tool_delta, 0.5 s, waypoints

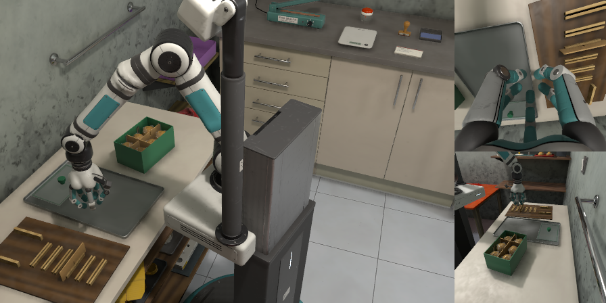R -437 1077 1114, 0 100 0, -100 0 -7, 32, tips 0 -24 147, 23 -8 146, 14 19 146, -14 20 147, -23 -7 146. Base. Camera 1223, 0 62 79, 100 0 0

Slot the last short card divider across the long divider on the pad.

R642544553500501542500t500500500i500500500m500500500r500500500l500500500 B500500500
